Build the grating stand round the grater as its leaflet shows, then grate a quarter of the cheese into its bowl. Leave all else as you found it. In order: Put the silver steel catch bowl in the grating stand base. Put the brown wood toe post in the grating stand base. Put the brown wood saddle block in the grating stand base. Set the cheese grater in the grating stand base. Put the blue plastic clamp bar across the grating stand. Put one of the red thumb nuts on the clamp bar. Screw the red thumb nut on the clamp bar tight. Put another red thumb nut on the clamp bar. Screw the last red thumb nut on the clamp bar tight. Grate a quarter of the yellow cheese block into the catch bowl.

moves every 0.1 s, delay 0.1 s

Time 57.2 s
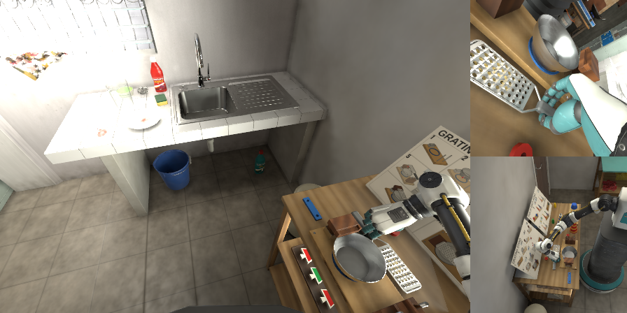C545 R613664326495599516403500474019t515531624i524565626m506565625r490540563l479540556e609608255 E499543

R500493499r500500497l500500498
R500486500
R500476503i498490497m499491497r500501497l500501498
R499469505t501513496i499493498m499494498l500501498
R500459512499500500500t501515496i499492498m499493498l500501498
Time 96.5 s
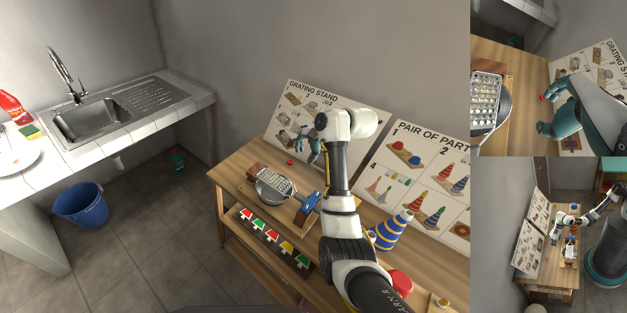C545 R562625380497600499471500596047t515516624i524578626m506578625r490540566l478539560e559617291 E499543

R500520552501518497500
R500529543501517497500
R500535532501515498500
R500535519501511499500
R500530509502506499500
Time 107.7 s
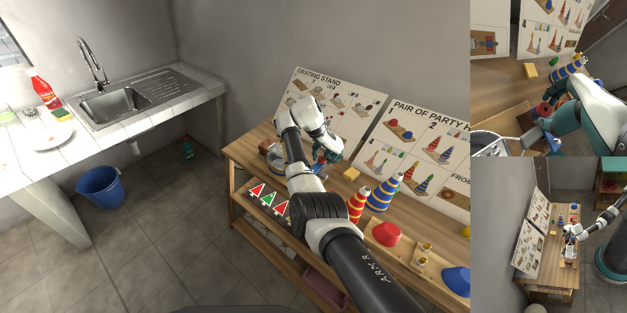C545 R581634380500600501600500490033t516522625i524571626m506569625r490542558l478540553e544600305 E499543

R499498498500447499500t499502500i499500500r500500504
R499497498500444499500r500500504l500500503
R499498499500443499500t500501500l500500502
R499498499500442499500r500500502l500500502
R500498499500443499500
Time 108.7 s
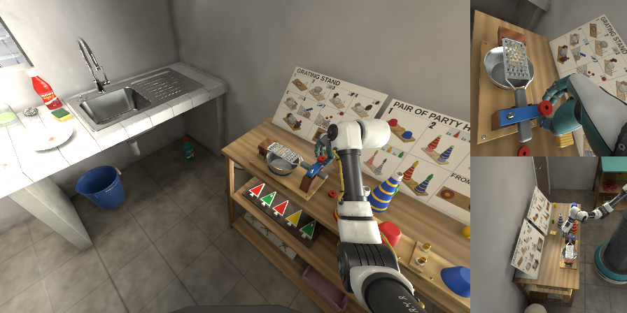C545 R581633381502600502476499597025t515527624i524568626m506568626r490540566l478539560e569618286 E499543

R499497498500474501500t499500500i500498500m500499500
R499498498500516502500t500506498i499492498m500494498r500500499l500500499
R498499498500547502500t501514496i499488497m500491497r500500497l501500497
R499498498500556501500t502519494i499488497m500489496
R500498499500558501500t503518494r500500497l501501497
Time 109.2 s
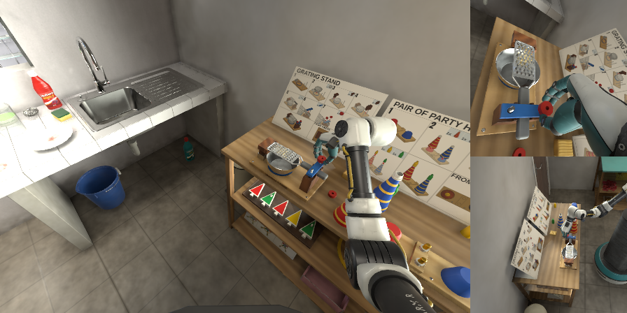C545 R580633380500600501479499598022t514530624i524566626m507567625r490540564l479539558e572616287 E499543

R500498499500558500500i498488497r500500497l501500498
R500498499500558500500r500500497l500500498
R500498499500558500500t503518494r500500497l500500498
R500498499500558500500t503517495i498489497r500500497l500500498
R500498498500558499500t502512497i498492498m499494498l500501498
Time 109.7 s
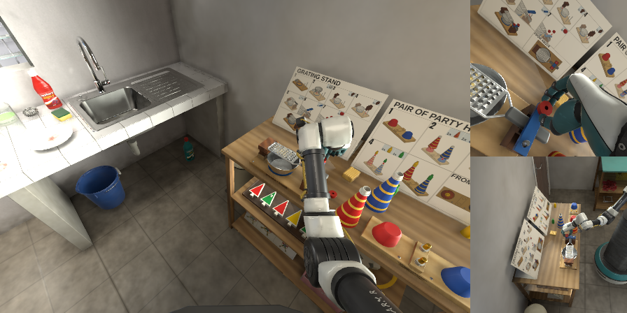C545 R581633381499600502570499572021t515530624i524566626m507565625r490540560l479540554e553619289 E499543

R500498498499557499500r500501498l500501498
R500498499500555500500t501514496
R500498498500549500500t500507498i499496499m500498499
R501498498500542500500t500501500i501500500m501501500r500499501l500499501
R501498498500536500500t500499500i501503500m501503500
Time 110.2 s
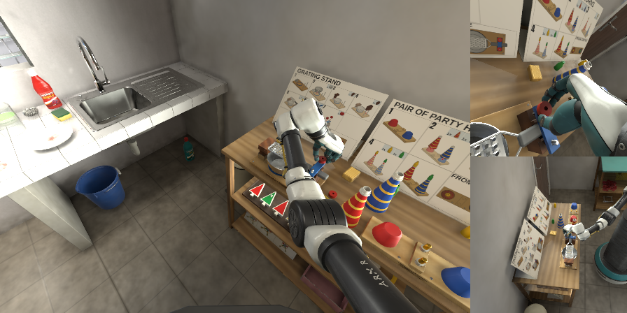C545 R581633380501600501599499488022t516528624i524566626m506564625r491541557l479541552e544603303 E499543

R500498498500518500500t501497500i500505500m500505500
R500498499500493500500t502498499i500506500m500505500
R499500499500474501500
R499499499500462500500
R499498499500453500500
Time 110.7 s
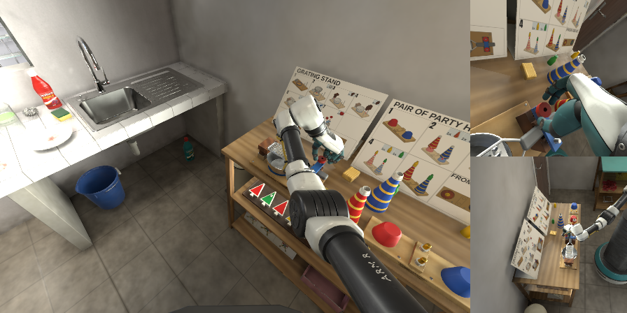C545 R581633380500600501599500487033t516523624i525572626m507570625r491540558l478540553e544599306 E499543

R499498499500447499500r500500502l501500502
R499498499500444499500t499499501i499499500r500500503l500500502
R499499498500444499500l500501504
R499498499500443499500r500500502l500500503
R499498499500442499500r500500502l500500503
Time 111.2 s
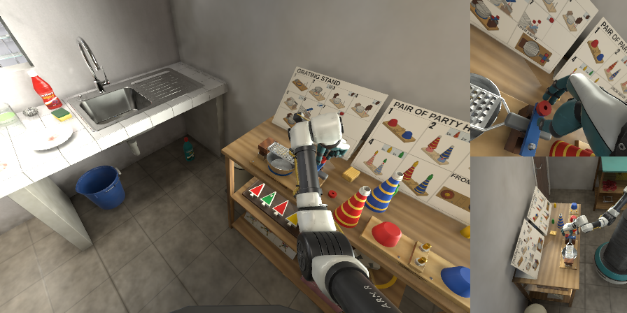C545 R581633380501600501571499571033t515523625i524571626m507570625r491539561l478540556e549617292 E499543

R499498499500442500500m499501501r500500502
R499499499500443500500t500506500i500494500m499496501r499501504l500499502
R499498499500443500500
R499498499499443500500t500506500i500494500m500494500
R499498499499443501500t500505499i500499499m500499499
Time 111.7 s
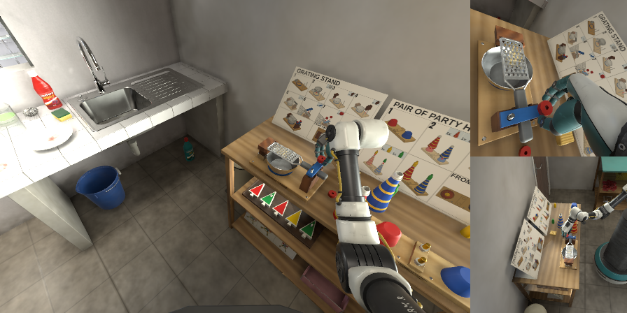C545 R581633381502600502479499598026t515528625i524569626m506567626r490540566l478539559e568619286 E499543

R499498498500466501500t500505500l501500500
R499498498500508501500t500504499i499494499m500496499
R498498497500542501500t500511497i499489498m500492498r500500498l501501498
R498498498500556501500t502518494i498486497m500488496r500500497
R499498498500558501500t503519493i498487496l501500497
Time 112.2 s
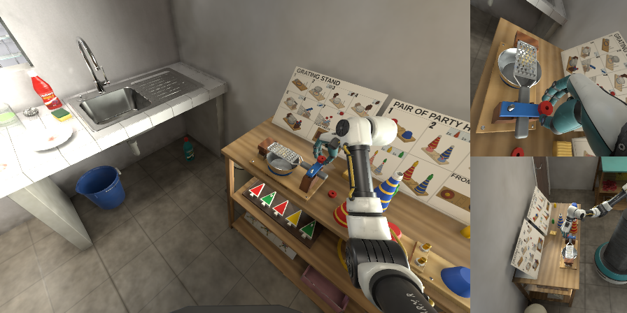C545 R580633380501600501475499597021t513530624i525567626m506567626r490540565l479539558e573616287 E499543

R500498499500558501500t504518494r500500497l501500498
R500498499500558500500t504518494m500489496r500500497l500500498
R500498499500559500500r500500497l500500498
R500498499500558500500r500500497l500500498
R500498499500557500500t502517495i497488497m500492497l500501498
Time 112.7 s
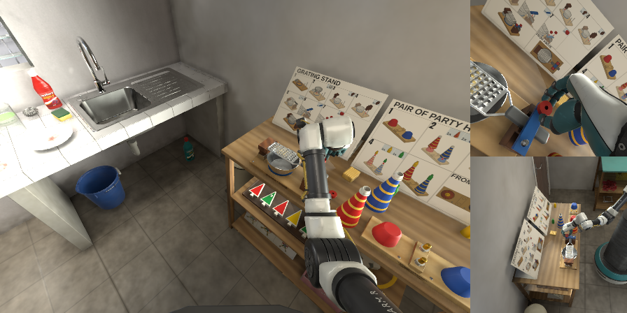C545 R581634381499600501568499574020t515530624i525567626m506565625r490540561l479540555e553620289 E499543

R500498499500556499500t502513496i498490498m500494498r500501497l500501498
R500498498500556499500t502514496i498491498l500501498
R500498498500551500500t501508498i499495499m500497499r500500499l500500499
R500498498500544500500t500502500i500500499m500501500r500499501l500499501
R500498498500537500500t500499500i500503500m500503500
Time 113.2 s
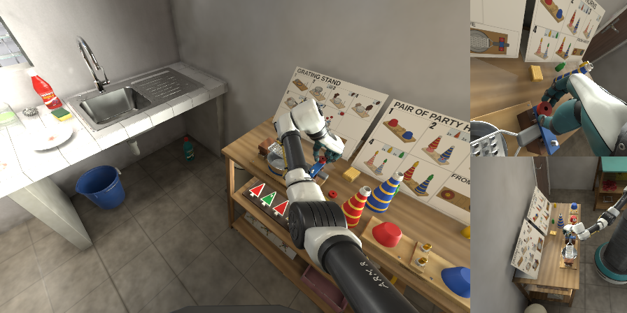C545 R581634380501600501600500490022t515528625i525566626m506564625r490541558l478541552e544604302 E499543

R500498498500529500500t501498500i500505500m500505500r500500501
R500498499500516501500t502496499i500506500m500506500r500500502l501500502
Rt502497499i500503500r500500503l500500503
Ri499501500r500500504l500500503
Rr500501503l500500503
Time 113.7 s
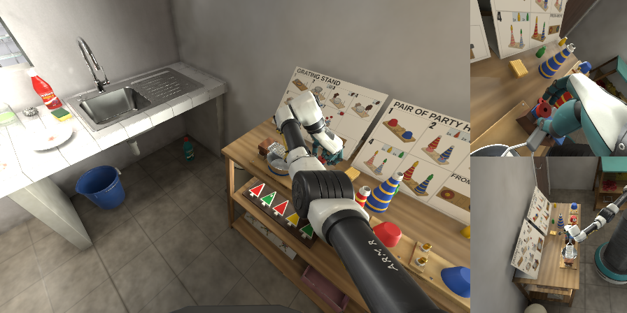C545 R581634380501600501591500458034t515522624i525571626m506570625r490540561l478540555e545589311 E499543

Rr500501503
Rt500501500r500500502l501500502
Rr500500502
hold
R498498498t499500500r500500501l500499501
hold
Rl500500501
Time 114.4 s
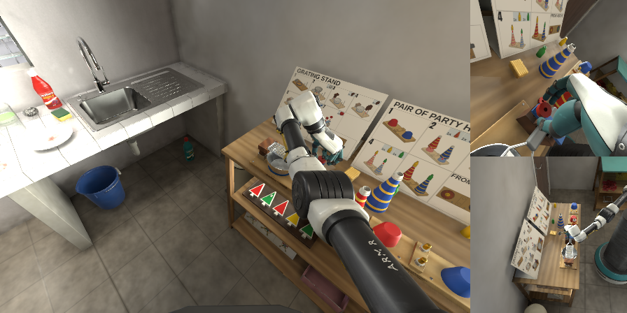C545 R581634380500600501591500459033t516523624i524571626m506571625r490540566l479539559e545589311 E499543

hold
R499498499501499500500
R499498499501488500500
R499499499500476499500
R499499498499467499500
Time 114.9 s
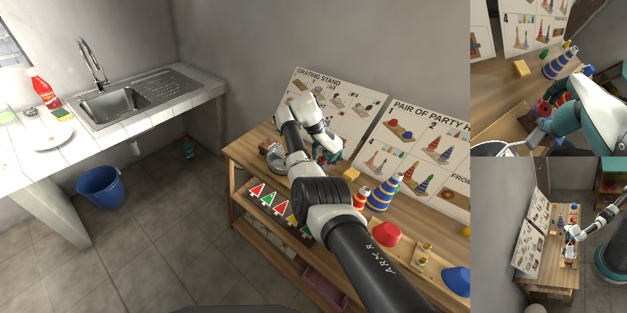C545 R581634380500600502595500468033t515523624i524571626m506571625r490540566l479539560e544592309 E499543

R499498498500459499500
R499498498500452499500
R499499498500447499500
R500498499500443499500
R500498499500442499500
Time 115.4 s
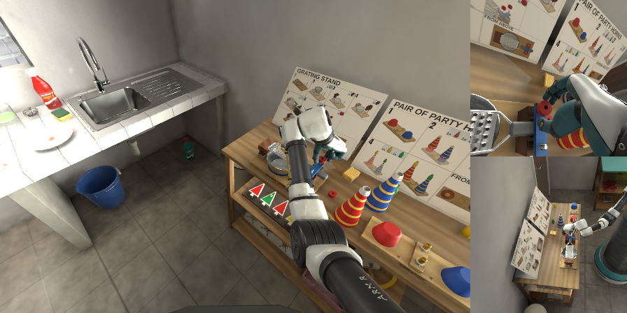C545 R581634380500600501590499544033t515523624i524571626m506571625r490540566l479539560e545613296 E499543

R500498499500443499500
R499498499500444499500
R499498500500443500500t500502500i500496500m500497500
R499498500500443500500t500504500i500495500m500496500
R499498499499443500500i500494500m500496500
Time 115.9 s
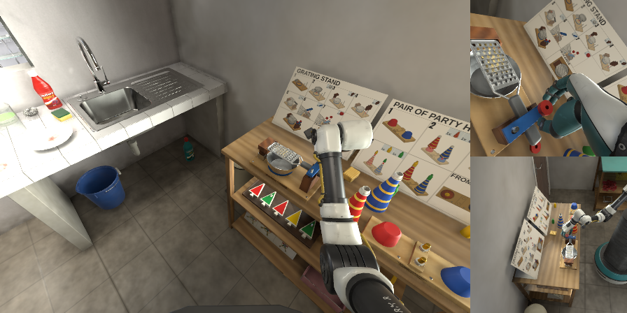C545 R581634381501600501513499599031t515524624i524569626m506569625r490540566l479539560e561621286 E499543

R499498499499443500500t500503500i500499499m500501500
R499498498499446501500t500503501m500501500
R499497498500478501500i500501500
R499497498500519502500t500504500
R498499498500548502500t500506500i500501500
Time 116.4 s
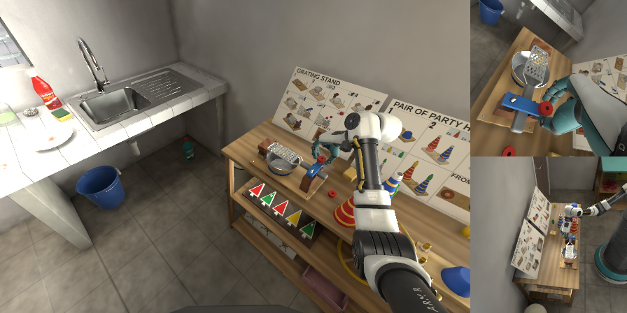C545 R580634380501600501448500585026t515528625i524569625m506569625r490540566l479539560e576612289 E499543

R499498499501556501500t501506498i499497499m500497499l500500499
R499498500501559500500t502512496i499493498m500493497r500500497l500500497
R499498500500559500500t502518493i499490497m500488496l501500497
R500498500500559500500i499490498r500500497
R500498499500558500500m499490497r500500497l501501498
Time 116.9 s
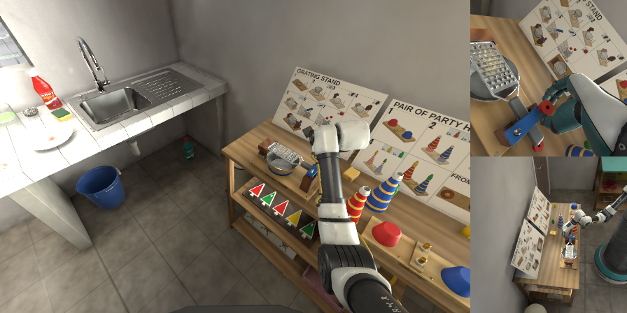C545 R580634380500600501539499592021t515531624i524567625m507568625r490540563l479539557e560621286 E499543

R500498499500557500500t501516495i499493499m499492498l501500498
R501498499500558500500t500512497i499495499m499494499r500500497l500500498
R501498498500557500500t500513496m500494498r500500497l500500498
R501498498500556500500
R501498498499549500500t500507498i499498499m500498499r500501500
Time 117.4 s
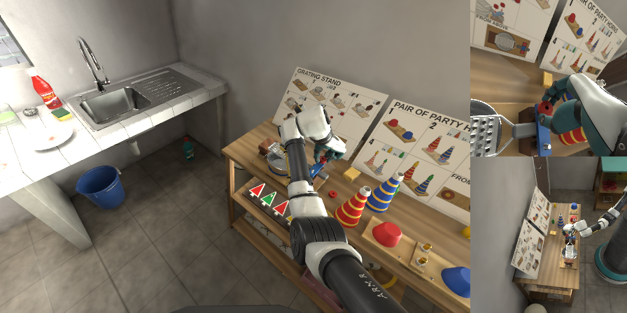C545 R581634381500600502598500519022t516530624i524567625m506567625r490540559l479540554e545611297 E499543

R501498497499541500500t500501500i500501500m500501500r500500502l500500501
R500498497500535500500t500499500i500504500m500504500
R500498497500516500500t500498499i500505500m500505500
R500498498500491500500t501499499i500503500m500502500
R500499498499472500500i500501500
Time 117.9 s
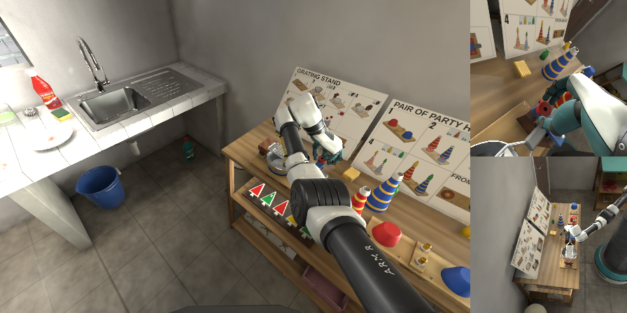C545 R581634380501600501594499467030t515525624i524570625m506571625r491540561l479540555e544593309 E499543

R499498499499461500500
R498498499500453500500
R499499498500446500500
R499499498500444499500
R500498499500443499500t499498500m500501500r500500502l500500502
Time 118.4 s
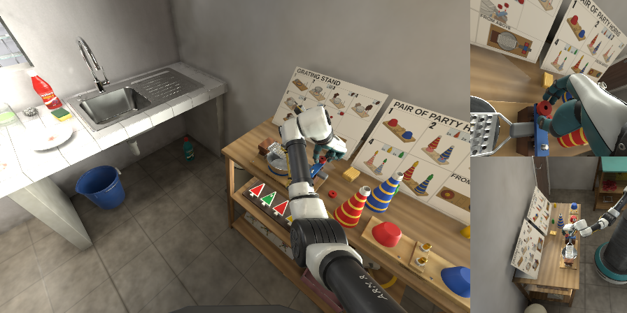C545 R581634380500600501591500541030t516525624i524571625m506570625r491540561l479540555e545612297 E499543

R499498500500443499500r500500503
R499498500500443499500r499501503
R499498499500443500500r499500504l500499503
R499498499500443500500t500504500i500496500m500496500
R499498499500442500500
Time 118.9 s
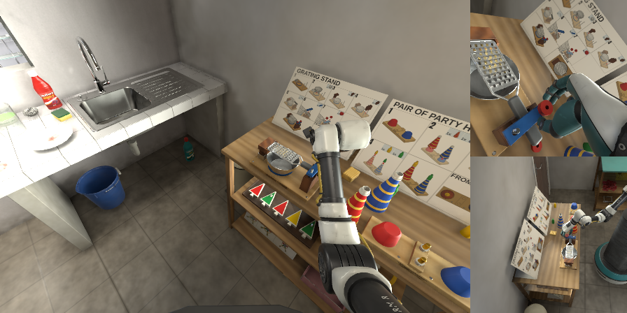C545 R581634380501600501517499598032t515523624i524571625m506571625r490540565l478539558e560621287 E499543

R499498499500442500500i500496500m500496500
R499498499499443500500t499503500i500501500m500501500
R499497498499471501500
R498497498500512502500t500503500
R498499497500544502500t500499500i499499500m500499500
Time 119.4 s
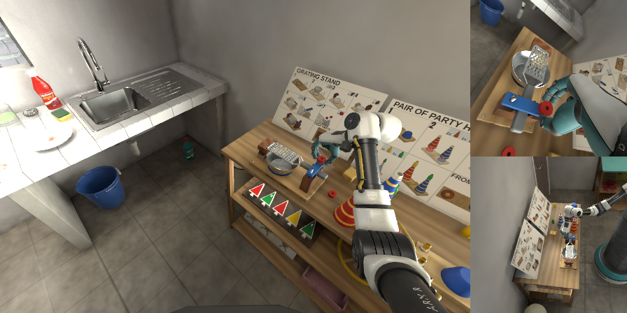C545 R580634380501600501446500584026t515528624i524569625m506569625r490540566l478539559e575612289 E499543

R498498498501555501500t501507498i499495499m500495499r500500498l501501499
R499498500500558501500t502514496i499492498m500492498r500500497l501501497
R500499500500559500500t502517495i499490498m500490497
R500499500500559500500r500500497l501500498
R500499499500558500500t501517495m499490497r500500497l501501498
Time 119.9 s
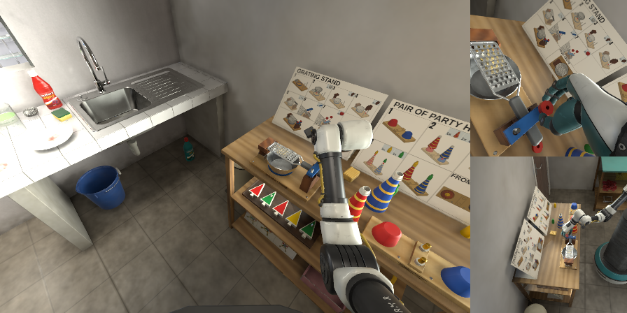C545 R580634381500600501535499593021t516531623i524567625m507568625r490540563l479540557e561621286 E499543

R501499499500557500500t500515495i499493498m499492497l500500498
R501499498499557500500t500511497i499495499m500494498r500500497l500500498
R501499498499557499500t500513496i499494499m500494498l500500498
R501499498499555499500t500516495i498493498m500493497r500501497l500501498
R501498497500550500500t500508498i499497499m500496499r500500499l500500499
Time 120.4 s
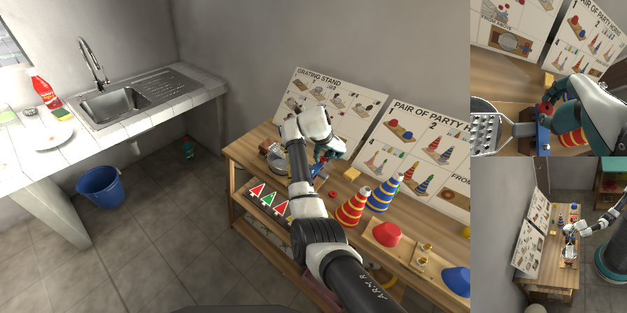C545 R581634381500600502597500522021t516530624i524566625m506567625r490540559l478540553e546612297 E499543

R501498496500543500500t500501500i500501500m499500500r500500502l500500501
R501499497500537500500t500498500i500503500m500503500r500500502
R501499497499528500500t500498500i500504500m500504500
R500498497499515501500m500503500
R499498498500505501500i500501500
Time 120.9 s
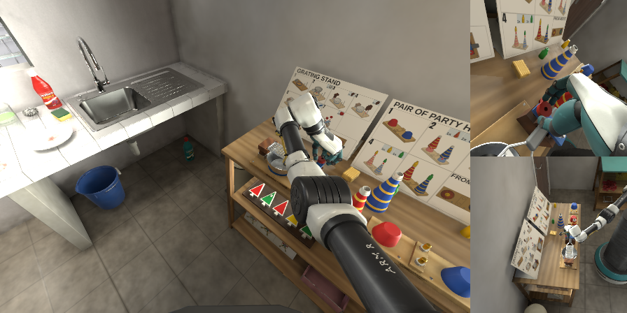C545 R581634380501600501592499460030t516525624i524569625m506570625r490540560l478540554e544592310 E499543

Rt501502499
hold
R499498499500498500500t501502499
R499498499500487500500
R499498499500475500500t501502500
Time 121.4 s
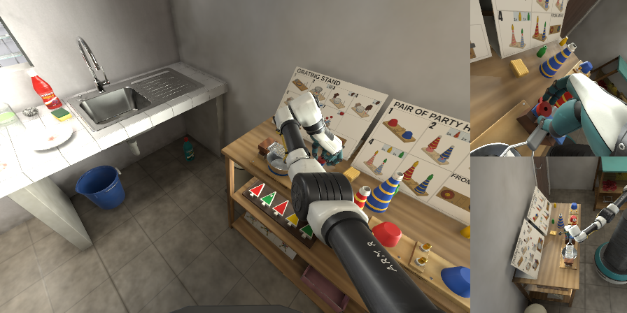C545 R581634380501600501592500460030t516525624i524570625m506570625r490540560l478540554e544590310 E499543

R499499498500467499500t501502500
R499498498500459499500
R499498498500451499500
R500498498499445499500t499502500
R500498498500443499500t499501500
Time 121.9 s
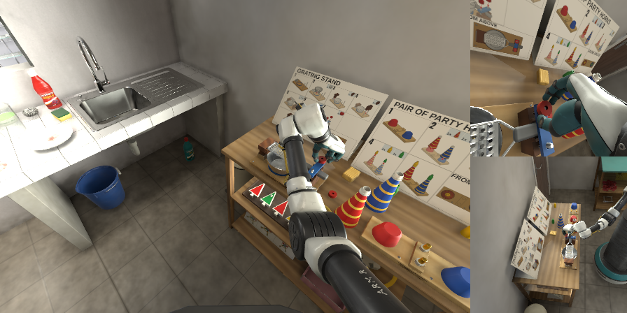C545 R581634380500600501596500526028t517527624i524570625m506570625r490540560l478540554e545609299 E499543

R500498499500442499500t499498500r500500501l500500501
R499498499500442499500
R499497500500442499500t499498500r500500501
R499498499500442500500t499501501i500498501m500498501r500500505l501499505
R499498499500443500500t499503501i500501501m500496501
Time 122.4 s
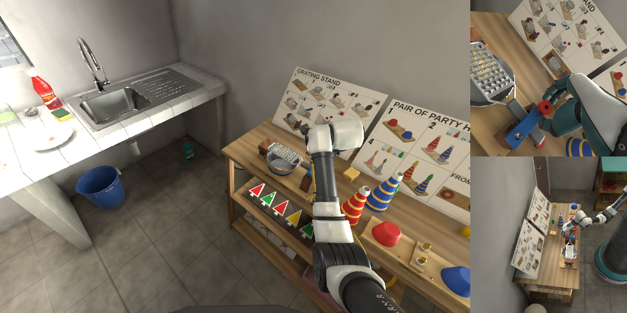C545 R581634381501600501531499595030t516525624i524570625m506570625r490540562l478540555e557621287 E499543

R499498499500442500500i500501500m500496500
R499497499499442500500t499505500m500499500
R499497499499444501500t500505500
R498497499500478502500t500505500
R498497499500520502500t500502499i500499500m501498499
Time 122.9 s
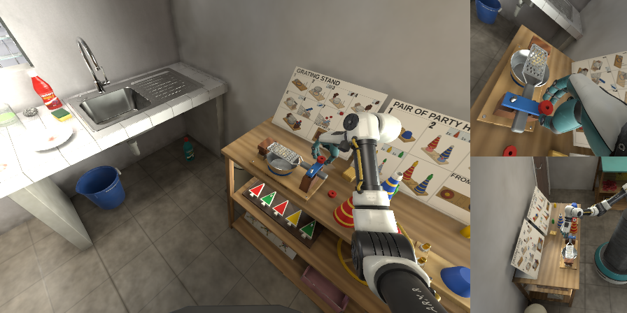C545 R580634381501600501440500580025t515530625i524571625m506568626r490540566l479539560e575613289 E499543

R497498498500549501500t500510497i499495499m500494498r500500498l500500499
R498498498501558501500t502517494i499491498m500490496r500500497l500500497
R498498499501559500500t504520493i499491498m500489496r500500497l501500497
R499498500500559500500r500500497
R499498500500559500500m499489496r500500497l501501498
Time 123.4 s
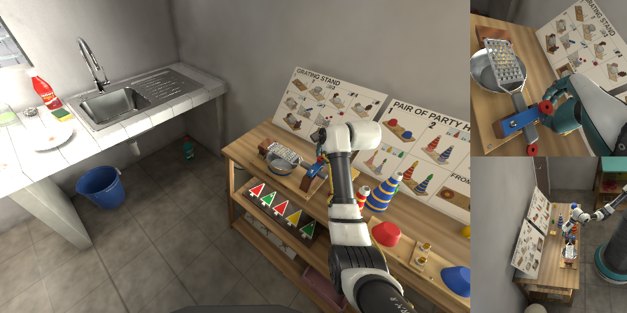C545 R580634380500600501518499598021t514532624i524569625m507567625r490540563l479539557e565620286 E499543

R499498500500559500500r500500497l500500498
R499498500500558500500r500500497l500500498
R500498500500559500500m500491497r500501497l500500498
R500498499500558499500
R501497499500558499500t502518494m500493497r500500498l500500498
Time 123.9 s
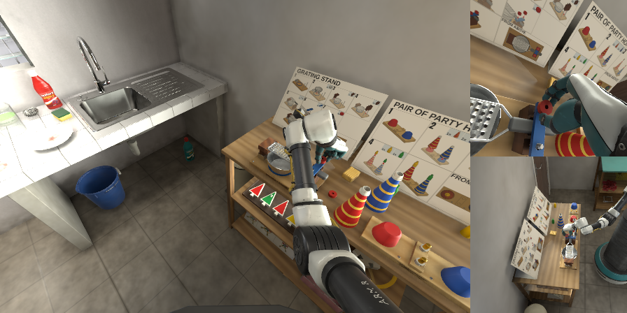C545 R581634381499600501592500539020t515531624i524568625m506565625r490541559l479540554e547615294 E499543

R501497499500551499500t501508498i499497499m500497499r500499500l500500499
R501497498500543499500t499500500i500501500m500501500r500500501l500500501
R501497498500536500500t500498500i500503500m500503500
R501497498500519500500t501497499i500506500m500505500r500500501
R501497498500494499500i500503500m500503500
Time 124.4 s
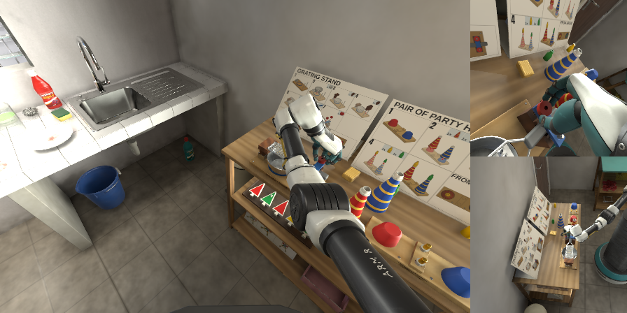C545 R581634381500600502594501466026t513527625i524570625m506567625r490540559l478540554e544595308 E499543

R500498498499475499500t502500500i500499500
R499498498499463499500
R499498499500455499500t501502500
R499499498500448499500
R500497498500444499500t500501500
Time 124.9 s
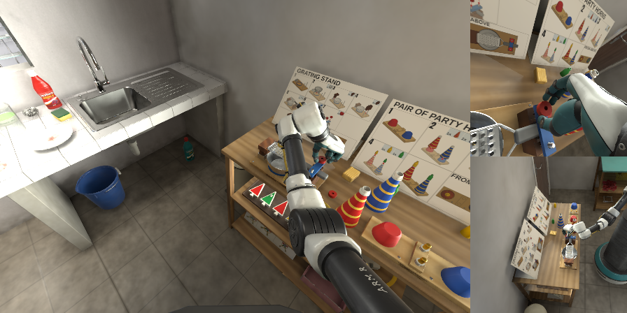C545 R581634380500600501598499519029t515526624i524570625m506570625r490540559l478540554e544608300 E499543

R500497498500442499500
R500498499500442499500
R499498500500442499500t500497500m500501500r500500502l500500502
R499498500500443500500l501499502
R498498499500442500500t500505500i500501500m500496500r500500506l501499505
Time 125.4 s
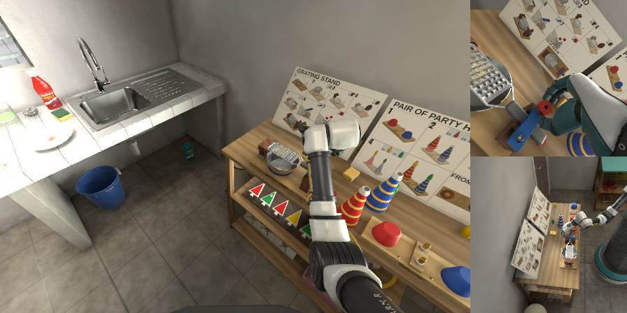C545 R581634381501600501538499593030t515525624i524570625m506570625r490540560l478540555e555621288 E499543

R499498499500442500500t500505500
R499498499499442500500t500505500l500500503
R499497499499443500500t500504500i500501500m501501500
R498497499500462501500
R498498498500504502500t500505498i499498500m500497499
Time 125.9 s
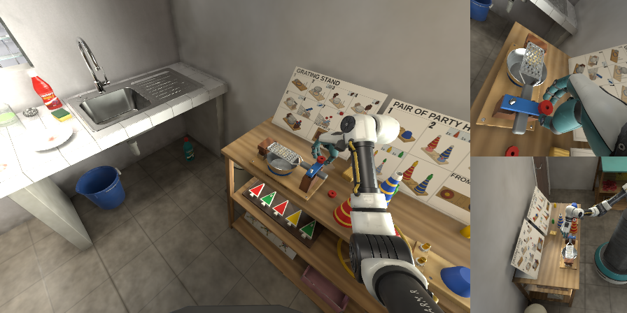C545 R580634381502600501445500583025t515530625i524572625m506569625r490540566l479539559e574614289 E499543

R498498498500540501500t501511496i499494499m500492498r500500498l500500498
R497498498500556501500t502514495i499493499m499491497r500500497l501500497
R498497499501558501500t503514496i499493499m500491497
R498497500501558501500t504516495m500490496r500500497l501501497
R499497500501559500500i499493498r500500497
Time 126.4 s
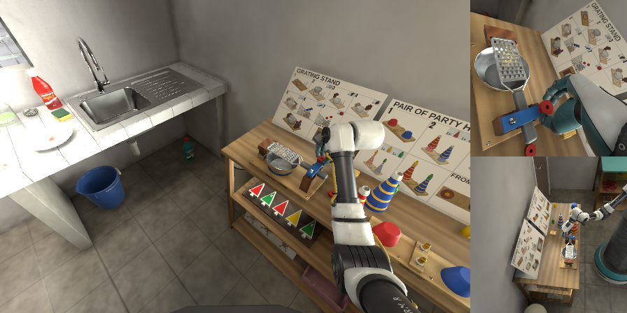C545 R580634380500600501510499599021t514532624i523569625m506567625r491540563l479539557e566620286 E499543

R499497500500559500500t503518494i499492498m499489496l500500498
R499497499500559500500m499490497r500500497l500500498
R500497500500559499500
R500497499500559499500r499501497l500501498
R500497499500557499500
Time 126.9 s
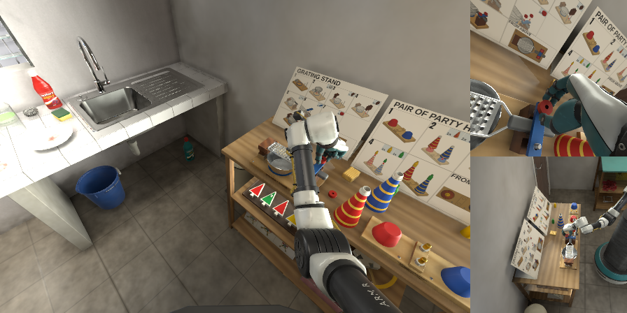C545 R581634380500600501589500546020t515531624i523568625m505565625r491540559l479540553e548616293 E499543

R501497499500554500500t501511497i499496499m500495499r500500499
R501497499500545500500t500502500i500499500m500499500r501499501l500499501
R501497498500538500500t500499500i500502500m500502500
R501498498500531500500t501497500i500505500m500505500r500500501
R501498498500518500500i500504500
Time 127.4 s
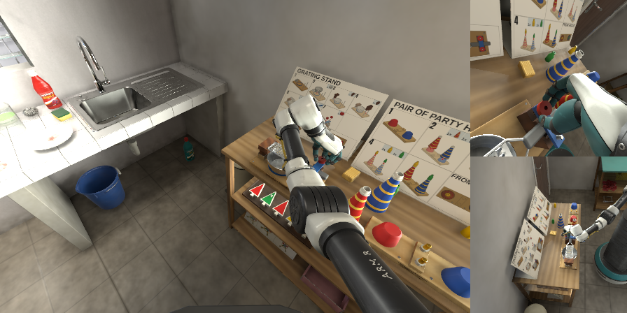C545 R581634380500600502595500468025t514528625i523569625m505566625r491540558l478540553e544597307 E499543

R500498499500507500500i500499500
Rt502502499
R499497499
R499498499500499500500t503503499
R499498499500491500500
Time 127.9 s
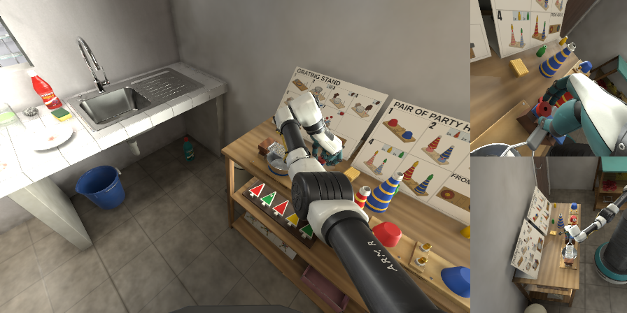C545 R581634380500600501591500458029t514525624i523569625m505570625r491540559l478539553e545590311 E499543

R499498499500478499500t503503499
R500498498500469499500t502504500
R500498498500462499500
R499498498500455500500
R499499498500448499500t500503499
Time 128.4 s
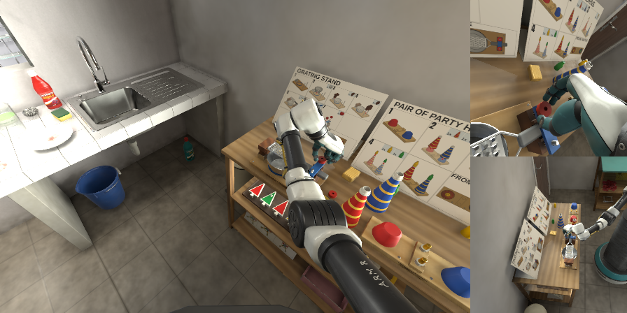C545 R581634380500600501600500503028t517527624i523569625m505570625r491540559l478539553e544604303 E499543

R500499498500444499500
R500499499500442499500t499502499
R500498499500441499500
R499498500500440499500t498501500
R499498500500440500500t498500500i500499500
